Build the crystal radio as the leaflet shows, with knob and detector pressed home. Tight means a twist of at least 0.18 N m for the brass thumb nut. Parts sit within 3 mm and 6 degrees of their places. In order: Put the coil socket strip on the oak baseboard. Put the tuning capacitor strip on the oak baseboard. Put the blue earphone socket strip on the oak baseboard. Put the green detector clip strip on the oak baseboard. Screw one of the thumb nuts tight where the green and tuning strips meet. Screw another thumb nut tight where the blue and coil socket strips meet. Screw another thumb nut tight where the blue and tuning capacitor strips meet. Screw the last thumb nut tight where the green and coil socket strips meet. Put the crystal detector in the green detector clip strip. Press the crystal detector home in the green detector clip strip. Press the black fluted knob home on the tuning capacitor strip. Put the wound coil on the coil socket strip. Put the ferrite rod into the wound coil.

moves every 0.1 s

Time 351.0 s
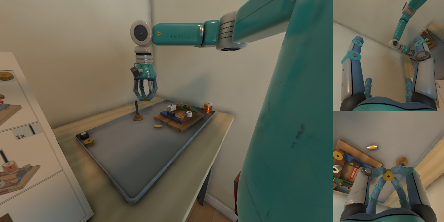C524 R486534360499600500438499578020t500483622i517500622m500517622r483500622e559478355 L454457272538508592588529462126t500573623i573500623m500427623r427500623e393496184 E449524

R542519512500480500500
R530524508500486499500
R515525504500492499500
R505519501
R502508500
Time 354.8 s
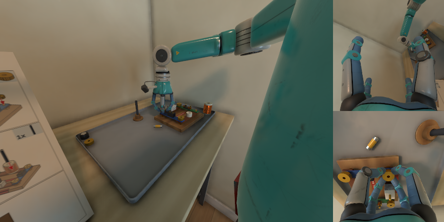C524 R500548364500600500515500599020t500483622i517500622m500517622r483500622e570482353 L454457272537508592588529462126t500573623i573500623m500427623r427500623e393496184 E449524

R500500500500561501500i484498491r516498492
R501500500500560500500i484498492r516498492
R500500500500560500500i484498492r516498492
R500500500500560501500i484498492r516498492
R501500500500560501500i484498492r516498492
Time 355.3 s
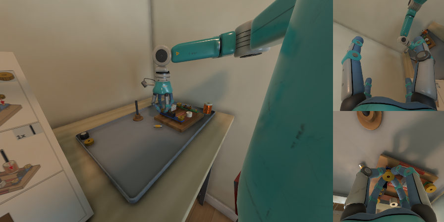C524 R500548364500600500595500530020t500483622i517500622m500517622r483500622e570483353 L454457272537508592588529462126t500573623i573500623m500427623r427500623e393496184 E449524

R500500500500561501500i484498492r516498492
R500500500500561501500i484498492r516498492
R501500500500560501500i484498492r516498492e500500500
R500500500499560501500i484498492r516498492
R500500500499560501500i484498492r516498492
